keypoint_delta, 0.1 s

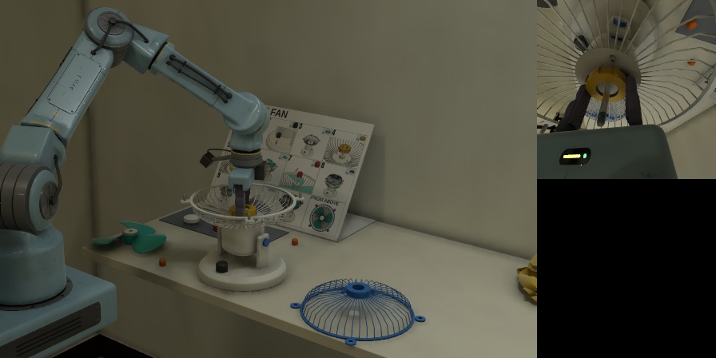R -39 581 1653, -1 100 0, 18 0 98, 51. Camera 735, 1 30 95, 100 -2 0

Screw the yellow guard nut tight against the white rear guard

R512502495476499518526501475
